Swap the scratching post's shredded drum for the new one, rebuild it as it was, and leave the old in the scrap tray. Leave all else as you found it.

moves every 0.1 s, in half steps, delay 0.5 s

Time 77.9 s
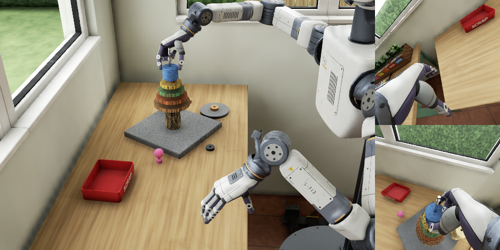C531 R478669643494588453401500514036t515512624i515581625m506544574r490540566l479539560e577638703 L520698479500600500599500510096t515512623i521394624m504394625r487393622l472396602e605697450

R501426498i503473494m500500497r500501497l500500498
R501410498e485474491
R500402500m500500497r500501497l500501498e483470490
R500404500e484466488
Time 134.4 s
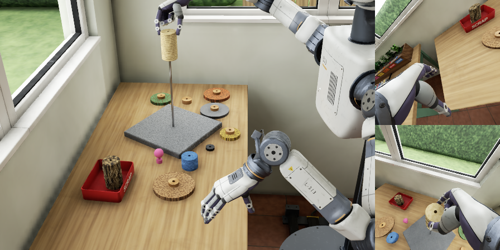C531 R478637643494588454401500514033t515514625i515578625m506545563r490543556l478542551e574624700 L520698478500600500599500510096t515512623i521394624m504394625r487393622l472396602e605697450

R500602500t502521496i503480496
R502602501
R502602501t501522496i502479496e500512500
R500602500t502525495i503476495
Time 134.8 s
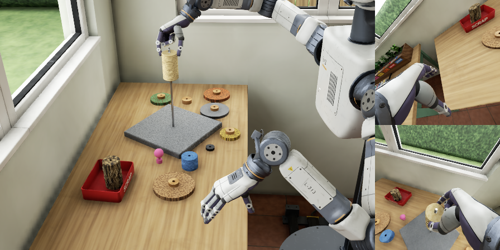C531 R478655643494588454401500514033t515513624i514578625m506545563r490543556l478542551e577631702 L520698479500600500599500510096t515512623i521394624m504394625r487393622l472396602e605697450

R500602500t502526495i503475495
R500596500
R502584501
R500566500t501513498i501487498
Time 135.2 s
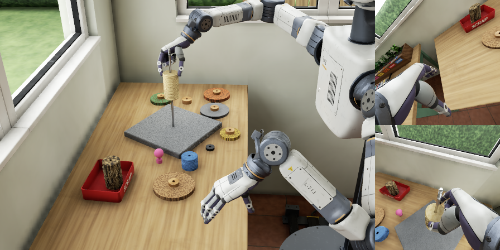C531 R478677643494588454401500514033t516514624i515579625m506545563r490543556l478542551e578636703 L520698479500600500599500510096t515512623i521394624m504394625r487393622l472396602e605697450

R501546498t500500499i500500501
R500526500t500498500i500502500
R502512501t500496500i500504500
R500502500t500491500i500509499m500499503r500499502l500499501
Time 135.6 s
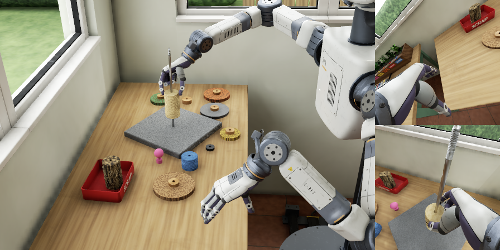C531 R478695643494588453401500513033t515514624i515579625m506545563r490543556l478542551e576639703 L520698479500600500599500510096t515512623i521394624m504394625r487393622l472396602e605697450

R500500500t500492500m500499507r500497503l500500503
Rt500495500i500505500m500498507r500498506l500499503
Rt500499500m500499507r500499504l501498506
R501496503m500500505r500500503
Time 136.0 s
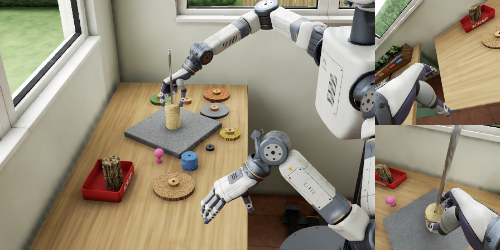C531 R478707643494588453401500514036t515512624i515581626m506545563r490543556l478542551e574641702 L520698479500600500599500510096t515512623i521394624m504394625r487393622l472396602e605697450

R501484510t500501500r500500502l500500503
R504466521t500507500i500494500m500501502r500500504l500500503
R509448543t500504500i500498500
R519434558t500512500i500490500m500500499r500500501l501499500
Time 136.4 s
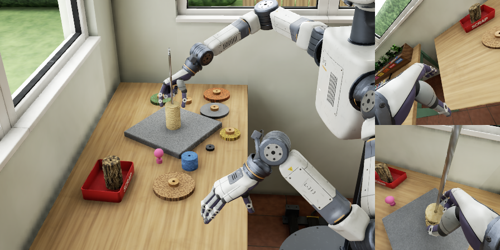C531 R478708643494588453401500514047t515504624i515589625m506543569r490540559l478541553e574641702 L520698479500600500599500510096t515512623i521394624m504394625r487393622l472396602e605697450

R527412544t500505500i500495500m500500501r500500501l501500500
R532394517t500505500e549488515
R533382496500500500500t500499500i500498500m500500501
R533378492t501510499i501488499m500500498r500500499l500500499
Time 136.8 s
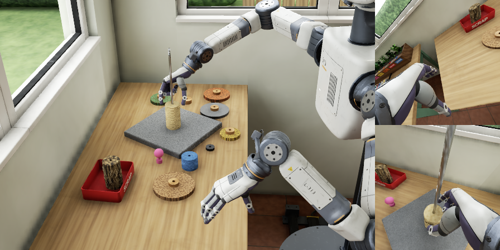C531 R478705645494588454401500514045t515505624i515588625m506543574r490540563l478540558e576641702 L520698478500600500599500510096t515512623i521394624m504394625r487393622l472396602e605697450

R535382493t500502500i500498500m500500499r500500501l500499500
R533382492t501509499i501491499m500500499r500500499l500500499
R533380492500502500500t499497500i499505500m500500501r500500501l500500501
R533380492
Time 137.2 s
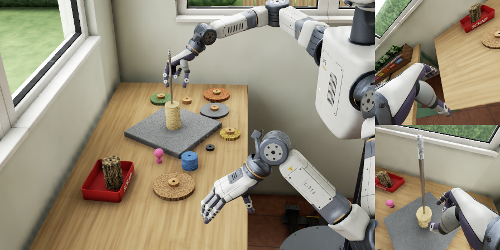C531 R483689653493588453401500514033t515514624i515580626m506544574r490540566l479539559e586640706 L520698479500600500599500510096t515512623i521394624m504394625r487393622l472396602e605697450

R534380486t499495501
R532386475i500502500
R527408446e474462489
R519440421501502498500
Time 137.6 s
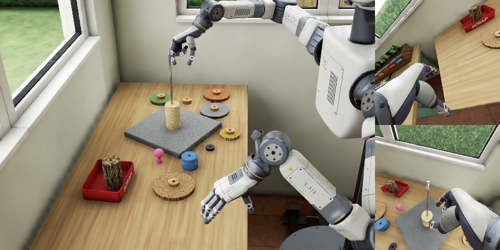C531 R489665652493588453401500514025t515519624i515574625m506544573r490540566l479539559e590638707 L520698479500600500599500510096t515512623i521394624m504394625r487393622l472396602e605697450

R506494404
R492542400500502500500
R483576404
R480586409
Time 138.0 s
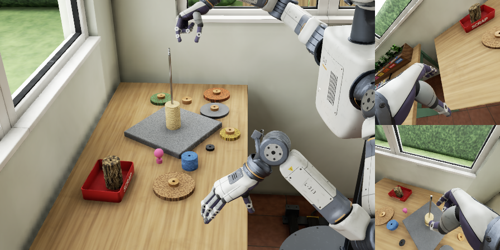C531 R496642649492588454401499515030t515516624i515578625m506544574r490540566l479539560e589635707 L520698479500600500599500510096t515512623i521394624m504394625r487393622l472396602e605697450

R481590412498502499500e450486475
R481590412
R481590412
R479588415
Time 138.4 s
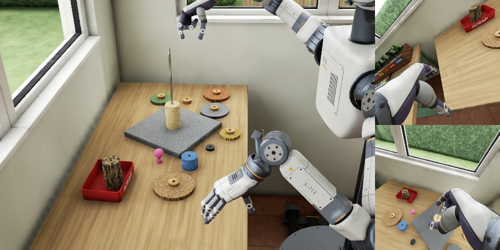C531 R498638632492589455401500517030t515516625i515578625m506544574r490540566l479539560e582628704 L520698478500600500599500510096t515512623i521394624m504394625r487393622l472396602e605697450

R479590415
R480588416
R481588414499502502500e423514438
R480588413e423518430
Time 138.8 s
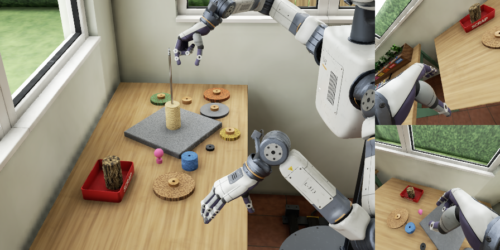C531 R495653617492588454402500517030t515516625i515578625m506544574r490540566l479539560e572626699 L520698479500600500599500510096t515512623i521394624m504394625r487393622l472396602e605697450

R480590413e424526424
R480590413500502500500
R481588414
R481588414
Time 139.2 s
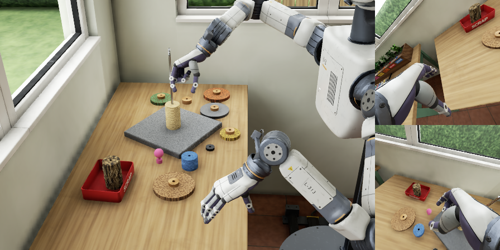C531 R490672598492588454402500517030t515516625i515578625m506544574r490540566l479539560e558627690 L520698479500600500599500510096t515512623i521394624m504394625r487393622l472396602e605697450

R480588413e447550413 Le500502500
R480588416e454550410 Le500502500
R482586424500502500500e465554418
R488582439e475554429
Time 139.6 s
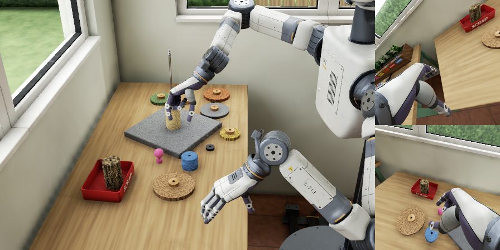C531 R487690581491588454402500518030t515516625i515578625m506544574r490540566l479539560e543632676 L520698478500600500599500510096t515512623i521394624m504394625r487393622l472396602e605697450

R492566463
R494548483
R499526495
hold
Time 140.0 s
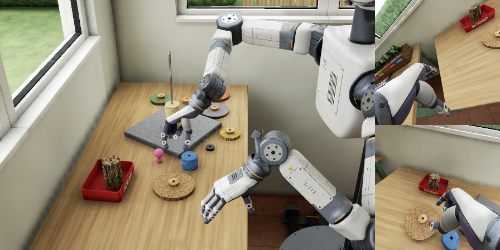C531 R483705566491588454402500519030t515516625i515578625m506544574r490540566l479539560e533642659 L520698479500600500599500510096t515512623i521394624m504394625r487393622l472396602e605697450

R500500500
hold
hold
hold
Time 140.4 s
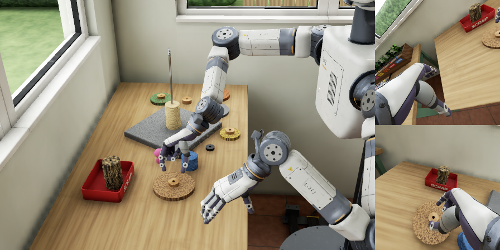C531 R481719555491588454402501520030t515516625i515578625m506544574r490540566l479539560e530651648 L520698478500600500599500510096t515512623i521394624m504394625r487393622l472396602e605697450

R500520500
R500540500
R500550500e502530489
R499544502t500507500i500495500e502526492
R499528502t500513500i500488500e501516494
R500516500e500508496
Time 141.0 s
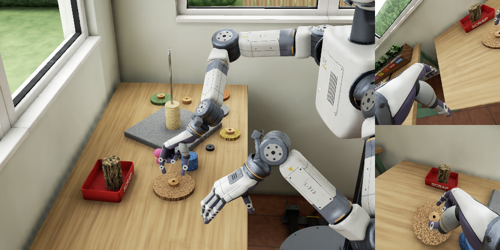C531 R481722555491588454402500520030t515516625i515578625m506544574r490540566l479539560e530652648 L520698479500600500599500510096t515512623i521394624m504394625r487393622l472396602e605697450

Rt501506499i501495499r500500499l500500499
Rt501512496i502489497m500500497r500500497l500500497
Rt502522493i503480494
Rt502523493i503478493m500500497r500500497l501500497
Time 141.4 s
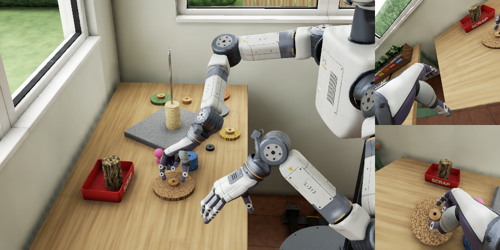C531 R481729555491588454402500520028t515517625i515577625m506544574r490540566l479539560e530657647 L520698478500600500599500510096t515512623i521394624m504394625r487393622l472396602e605697450

Rt502524492i503476492m500500497r500500497l501501498
R503494499m500500497r500500497l501501498
R500484500m500500497r500500497l500500498
R499464502t503523493m500500497r500500497l500500498
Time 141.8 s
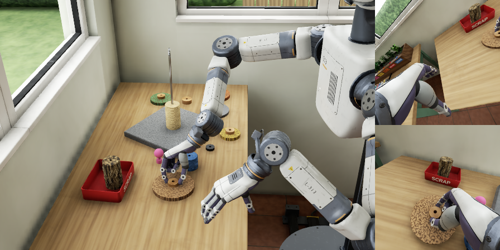C531 R481731555491588454402500520017t515525624i515570625m506544574r490540565l479539559e530658646 L520698479500600500599500510096t515512623i521394624m504394625r487393622l472396602e605697450

R499440506
R500418516m500500497r500501497l500501498e501446526
R499404532e508436542
R500398547500498500500m500500497l500501498e514430555 Le499502502
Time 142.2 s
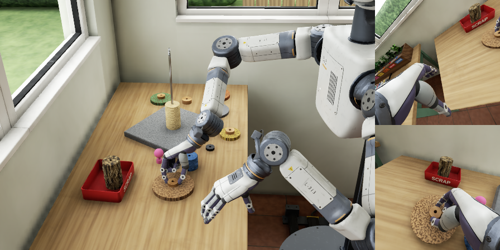C531 R481731555491588454402500520015t515526624i515569625m507544570r490540562l479540556e530658646 L520698479500600500599500510096t515512623i521394624m504394625r487393622l472396602e605697450

R499398560e525432564
R499400564500498500500m500501498r499501499l500501499e532434568
R498398566500498500500e537438566
R498398566e541442564
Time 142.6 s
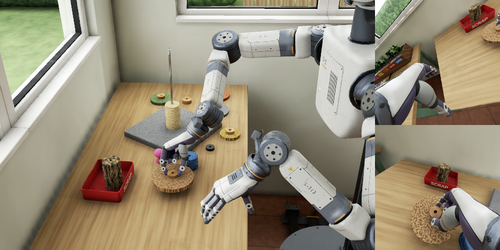C531 R481721556491588454402500520015t515526624i515569625m507544566r490540558l479540553e530652649 L520698478500600500599500510096t515512623i521394624m504394625r487393622l472396602e605697450

R499402564500498500500r500502499e543450561
R498400566500498500500e547454558
R498402566e549458555
R498402566500498500500e549464550
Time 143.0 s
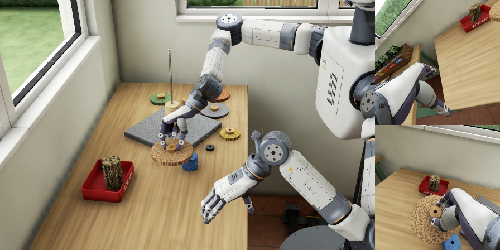C531 R480702567491588454402500519015t515526624i515569625m507544563r490541557l478541551e534639661 L520699479500600500599500510096t515512623i521394624m504394625r487393622l472396602e605698450

R498400566e548468545
R499402567500498500500e546472539
R498406573501498498500
R498412578
